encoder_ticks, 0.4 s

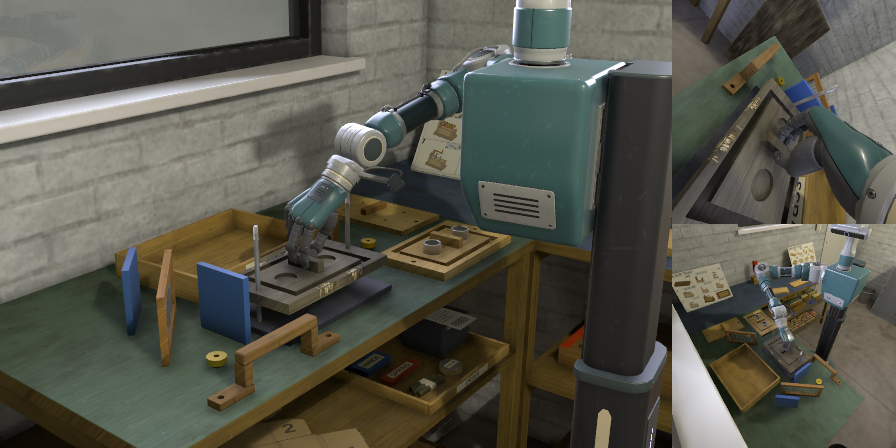R joints 87 52 -108 118 76 -32 -19, 463 -38 944, 25 2 -97, 10 99 4, 11, tips 16 35 124, 24 61 125, 6 61 125, -10 42 56, -22 42 51. Torso joints 749. Base. Camera -316 1100 1486, 50 -80 -33, -85 -53 -1
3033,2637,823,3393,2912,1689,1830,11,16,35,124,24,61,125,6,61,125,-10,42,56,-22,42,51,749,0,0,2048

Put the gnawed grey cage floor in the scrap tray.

3054,2641,822,3402,2929,1680,1830,0,18,60,114,22,48,121,5,48,120,-10,42,57,-21,41,52,749,0,0,2048
